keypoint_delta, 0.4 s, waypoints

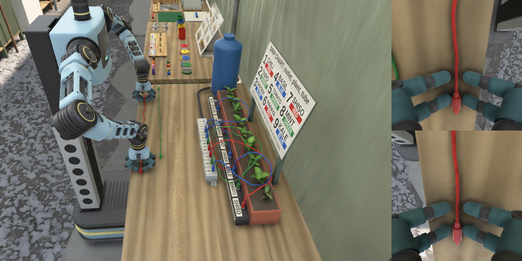R -206 933 869, -1 100 2, 99 0 11, 15, tips 19 -15 109, 19 16 109, -19 16 109, -19 -16 109. L -261 932 1389, 0 100 -2, -100 0 -10, 15, tips 19 15 109, 19 -15 109, -19 -15 109, -19 16 109. Base. Camera 926, 2 63 77, 100 -3 0

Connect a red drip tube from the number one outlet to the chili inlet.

R500503500515500502485499499t500509500i500491500m500498500r500502501 L500504500514500502485500499t500491500i500509500m500502499r500498500 B500500500
